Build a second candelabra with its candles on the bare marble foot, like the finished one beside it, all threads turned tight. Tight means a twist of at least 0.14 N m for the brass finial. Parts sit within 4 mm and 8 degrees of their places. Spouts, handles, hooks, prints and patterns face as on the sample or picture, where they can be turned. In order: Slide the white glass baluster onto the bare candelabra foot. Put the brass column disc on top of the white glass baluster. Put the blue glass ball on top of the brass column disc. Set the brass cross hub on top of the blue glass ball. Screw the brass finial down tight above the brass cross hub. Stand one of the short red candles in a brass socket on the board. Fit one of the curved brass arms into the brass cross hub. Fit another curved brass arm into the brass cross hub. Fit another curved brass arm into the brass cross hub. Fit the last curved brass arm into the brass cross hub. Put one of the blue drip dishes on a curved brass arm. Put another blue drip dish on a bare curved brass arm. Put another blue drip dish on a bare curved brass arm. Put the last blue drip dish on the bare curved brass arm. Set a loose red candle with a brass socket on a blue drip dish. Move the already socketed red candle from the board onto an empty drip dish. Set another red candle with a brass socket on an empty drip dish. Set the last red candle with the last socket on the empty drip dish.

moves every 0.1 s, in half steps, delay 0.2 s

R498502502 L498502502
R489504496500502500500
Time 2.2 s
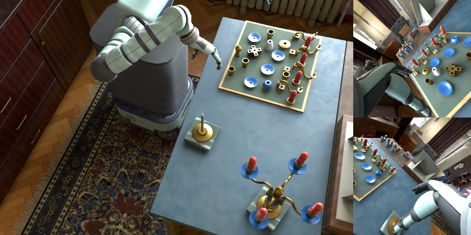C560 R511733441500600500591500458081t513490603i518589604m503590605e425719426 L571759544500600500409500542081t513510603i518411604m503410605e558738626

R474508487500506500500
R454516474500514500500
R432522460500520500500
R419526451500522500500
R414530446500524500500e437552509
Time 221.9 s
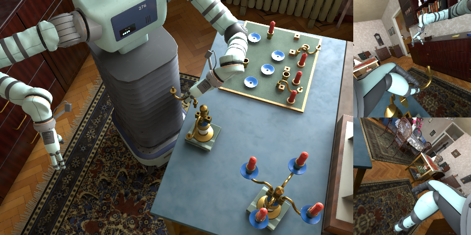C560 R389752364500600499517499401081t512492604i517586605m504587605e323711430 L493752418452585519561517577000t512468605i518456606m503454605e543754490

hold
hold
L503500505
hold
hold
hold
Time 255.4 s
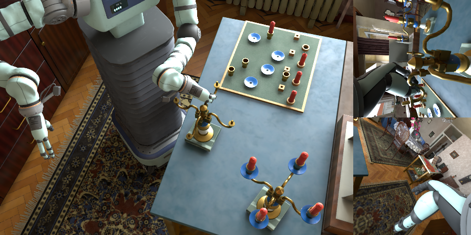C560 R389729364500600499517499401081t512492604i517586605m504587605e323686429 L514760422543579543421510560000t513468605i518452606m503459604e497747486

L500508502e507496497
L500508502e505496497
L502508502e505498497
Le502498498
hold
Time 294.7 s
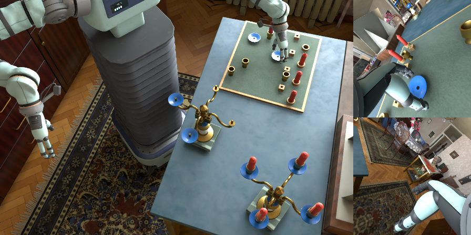C560 R389728365500600499517499401081t512492604i517586605m504587605e323686429 L596806505500600500467500594068t513501604i520420605m505420605e534740566

hold
Lt500497500i500503500m500503500
Lt500495500i500505500m500505500
Lt500495500m500505500
L500502502t500495500i500505500m500505500
Lt500495500i500505500m500505500
Lt500495500i500505500m500505500
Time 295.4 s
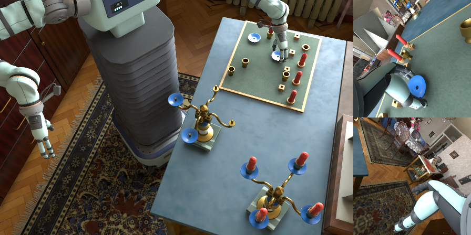C560 R389728365500600499517499401081t512492604i517586605m504587605e323686429 L596806505500600500467500594058t513496604i520426605m505426605e534740566

Lt500495500i500505500m500505500
Lt500499500i500501500m500501500
Lt500495500i500501500m500501500
hold
Lm500502500
Li500502500
L500498500
L500482500
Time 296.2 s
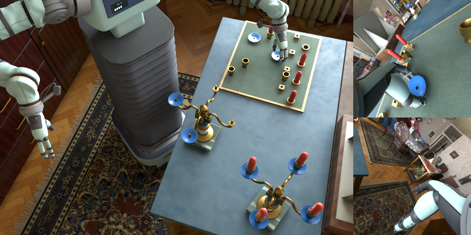C560 R389728365500600499517499401081t512492604i517586605m504587605e323686429 L596806506500600500467500594053t513494604i520429605m505428605e534740566

L498464498
L482452475
L467444445500500502500
L456446425e511490498
L452452416e511498486
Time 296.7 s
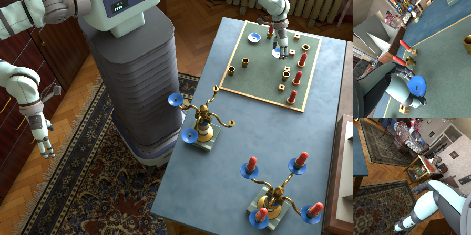C560 R389728365500600499517499401081t512492604i517586605m504587605e323686429 L593795499500600500467500594052t513494604i520429605m505428605e535736570

L448456412e514500476
L448458412500502502500e518502467
L448458412e519506459
L448460412
L448460414
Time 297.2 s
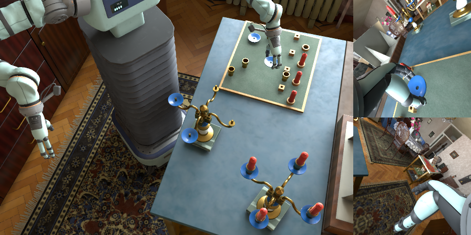C560 R389728364500600499517499401081t512492604i517586605m504587605e323686429 L579782475499600501468499595052t513494604i520429605m505428605e539738562

L448458414500500502500
L448458412
L446460411500502502500
L446460411e509504416
L448460414e503502411
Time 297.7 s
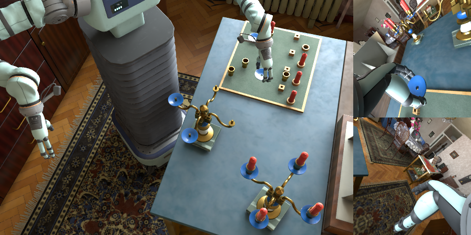C560 R389728364500600499517499401081t512492604i517586605m504587605e323686429 L564771450498600501468499595052t513494604i520429605m505428605e543739543

L448458414
L448458414500502502500
L448460414
L448460414
L448460414498500502500
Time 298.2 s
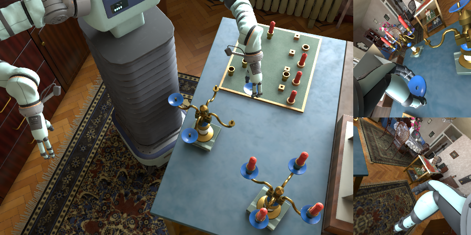C560 R389729364500600499517499401081t512492604i517586605m504587605e322686429 L550759426498600502469498595052t513494604i520429605m505428605e543738518

L448462414
L448466414
L453474421500502500500
L465490443
L478506466
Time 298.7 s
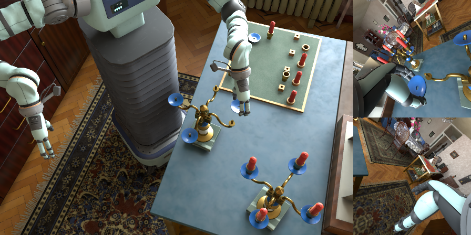C560 R389729364500600499517499401081t512492604i517586605m504587605e322686429 L535749401497600502469497595052t513494604i520429605m505428605e537730493

L490508486
hold
hold
hold
hold
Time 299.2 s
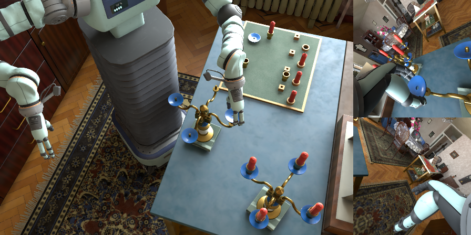C560 R389728364500600499517499401081t512492604i517586605m504587605e322686429 L532750396497600502470498595052t513494604i520429605m505428605e534729488

hold
hold
L501502504
hold
hold
hold
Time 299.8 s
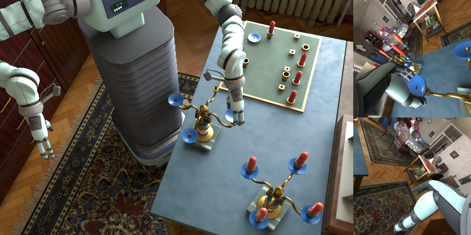C560 R389729364500600499517499401081t512492604i517586605m504587605e322686429 L532750396497600501470498595052t513494604i520429605m505428605e534729489

L502510502
L502518500502500500500
L500522498504500499500
L500520498t501495500i499502500
L500516500
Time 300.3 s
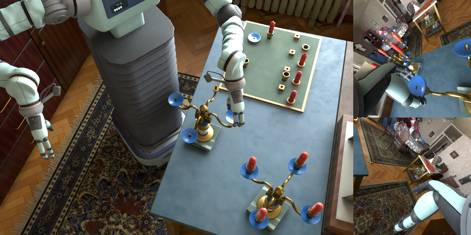C560 R389729364500600499517499401081t512492604i517586605m504587605e322686429 L533753396497600503470496595052t513494604i520429605m505428605e534729488

L501516504
L499518504
L499520504
L500520502
L500518502
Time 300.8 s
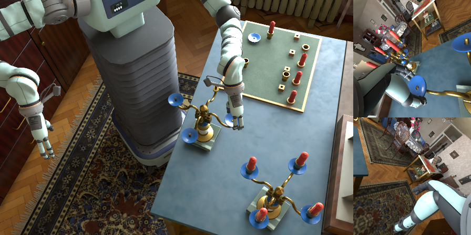C560 R389729364500600499517499401081t512492604i517586605m504587605e322686429 L532758396497600504470496595052t514493604i519429605m505428605e533731489

L499512504
hold
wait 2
Lt500498500i500501500m500501500
Lt501500500i500501500m500501500
Lt500501500i500499500m500499500
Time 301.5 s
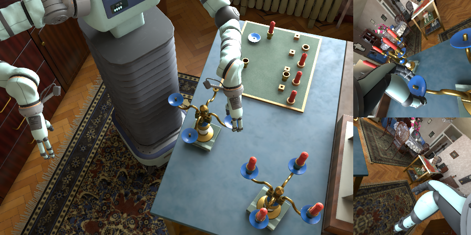C560 R389729364500600499517499401081t512492604i517586605m504587605e322686429 L532760396497600504470496595052t514493604i519429605m505428605e532732489

Lt500502500i500498500m500498500
Lt500502500i500497500m500497500
Lt500503500i500497500m500496500
L502502502t499506500i500493500m500494500
hold
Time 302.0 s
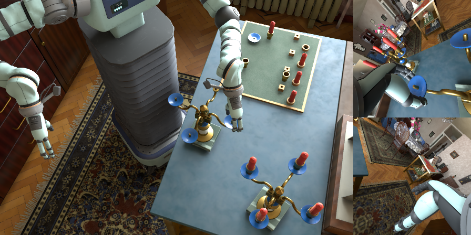C560 R389729364500600499517499401081t512492604i517586605m504587605e322686429 L532760396497600503470496595057t514496604i520426605m505426605e532732489

hold
hold
L502490502
L502472502
L505460515
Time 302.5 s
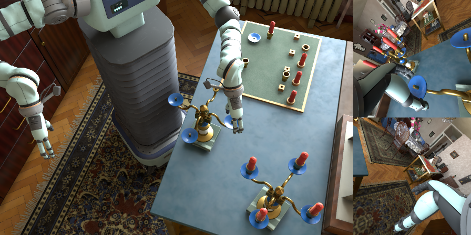C560 R389729364500600499517499401081t512492604i517586605m504587605e322686429 L532760396497600504470496595068t513501604i520420605m505421605e533731489

L511456541
L519472568
L529498592
L532514605500500500500
L532522609500498500500
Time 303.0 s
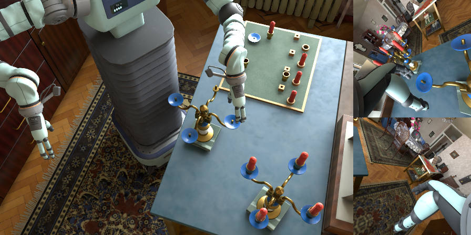C560 R389729364500600500517500401081t512492604i517586605m504587605e322686429 L535751406498600503470496595069t513501604i520420605m505421605e539733499

L530526609
L530526607e512518604
L530528607500500500500e508514605
L530528607e505506611
L532528607e499498609
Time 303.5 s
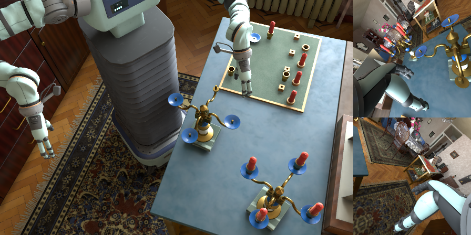C560 R389728364500600499517499401081t512492604i517586605m504587605e322686429 L544757435498600502469498595069t513501604i520420605m505421605e543740528

L532528607
L530528607500498500500
L530528607
L530528607e472478605
L530526605e465476597
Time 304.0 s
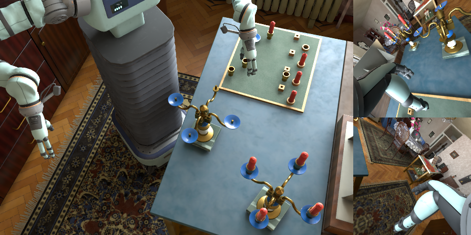C560 R389728364500600499517499401081t512492604i517586605m504587605e323686429 L552764464498600501468498595069t513501604i520420605m505421605e539738560

L530526605500500498500e459472592
L530526605500498498500e455470585
L530528605e452470577
L531528603e452472567
L531530603
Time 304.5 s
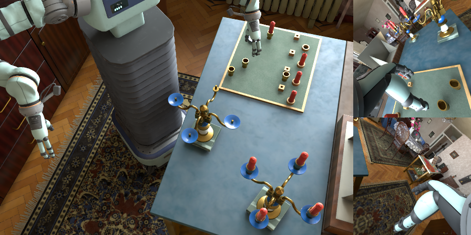C560 R389728365500600499517499401081t512492604i517586605m504587605e323686429 L561770493499600500467499595069t513501604i520420605m505421605e527731584

L529532602500500498500
L527540600
L528548596500498500500e457496525
L526558586
L520572571
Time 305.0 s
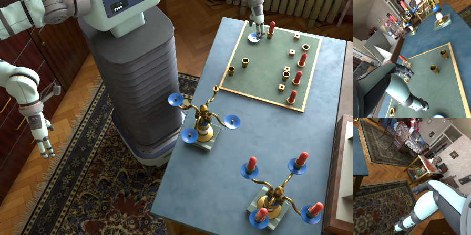C560 R389728365500600499517499401081t512492604i517586605m504587605e323686429 L569779521499600500467500594069t513501604i520420605m505421605e513727596

L514572547
L508558522
L503538507
L500518500
hold
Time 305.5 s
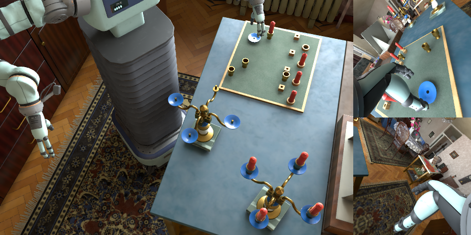C560 R389728365500600499517499401081t512492604i517586605m504587605e323686429 L573795535499600500466500594069t513501604i520420605m505421605e509733594

L500502500
hold
L500508500500500498500
L500520498498500498500
L498532498498500498500
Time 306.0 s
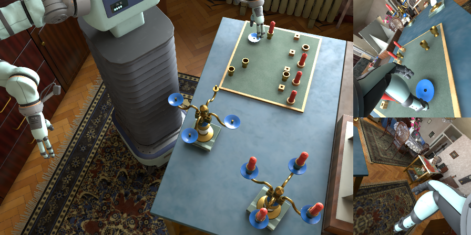C560 R389728365500600499517499401081t512492604i517586605m504587605e323686429 L573797535500600500466500594069t513501604i520420605m505421605e509734594

L498538500
L500536500
L500528500
L502518500
hold
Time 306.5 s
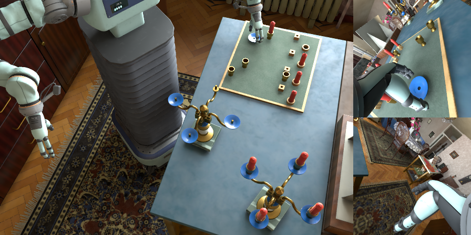C560 R389728365500600499517499401081t512492604i517586605m504587605e323686429 L573805534501600499466501594069t513501604i520420605m505421605e508738590

L500504500
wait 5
L500504498
hold
hold
hold
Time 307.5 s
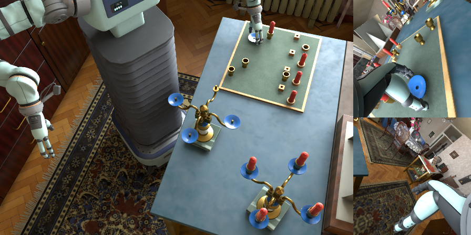C560 R389728365500600499517499401081t512492604i517586605m504587605e323686429 L573806534501600499466501594069t513501604i520420605m505421605e508739590

Lt500494500i500505500m500505500
L502502500
hold
Lt500495500i500505500m500505500
L500502500t500495500m500505500
Lt500495500i500505500m500505500
Lt499500500i500505500m500502500
Lt500498500i500501500
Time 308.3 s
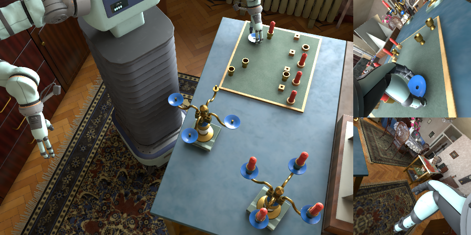C560 R389728365500600499517499401081t512492604i517586605m504587605e323686429 L573806534501600499466501594053t513494604i520428605m505428606e508739590

Lt500495500m500502499
Lt501494500
Li500501500
Li500502500
L500492500
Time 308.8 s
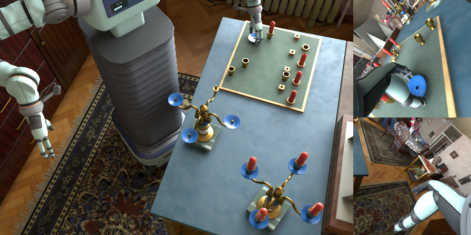C560 R389728365500600499517499401081t512492604i517586605m504587605e323686429 L573806534501600499466501594053t513494604i520428605m505429605e508739590

L500476500
L496460487e501482516
L488448461
L483448436
L478452419498502500500
